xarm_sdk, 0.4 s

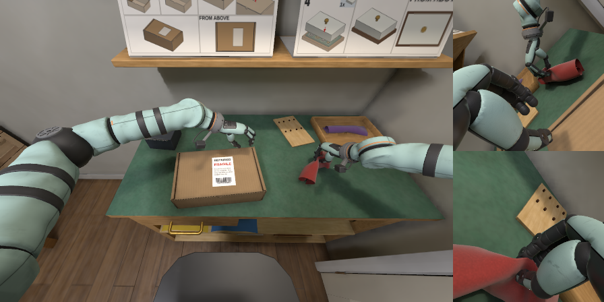R 493 -360 53, 4 1 -100, 97 24 4, 0, tips 9 34 102, 19 42 104, 3 47 105. L 496 -62 144, 2 -39 -92, -3 92 -39, 29, tips 12 -19 104, 18 -60 105, 3 -60 105. Base. Head 0 43. Camera 153 -1 540, 62 0 -79, 0 -100 0
right.set_servo_cartesian([493.2, -360.4, 53.3, 177.4, 0.2, 103.7])
right.set_gripper_position(0)
right.move_thumb(8.8, 33.9, 101.9)
right.move_index(18.8, 42.4, 104.1)
right.move_middle(2.5, 47.4, 105.4)
left.set_servo_cartesian([495.5, -62.1, 144.1, -157.0, 0.1, -177.9])
left.set_gripper_position(301)
left.move_thumb(12.4, -18.9, 104.2)
left.move_index(17.8, -60.0, 105.0)
left.move_middle(3.1, -60.2, 104.9)
base.move(0.0, 0.0, 0.0)
head.move(0.1, 43.0)

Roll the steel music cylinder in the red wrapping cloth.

right.set_servo_cartesian([495.6, -362.6, 59.4, 176.9, 0.0, 102.3])
right.move_thumb(16.1, 55.9, 91.8)
right.move_index(15.7, 25.7, 95.2)
right.move_middle(4.0, 34.4, 99.7)
left.set_servo_cartesian([495.4, -62.1, 144.1, -156.9, 0.1, -177.9])
left.set_gripper_position(304)
left.move_thumb(12.6, -19.5, 104.3)
left.move_index(17.8, -59.4, 105.0)
base.move(0.0, -0.1, 0.0)
head.move(-0.1, 43.0)
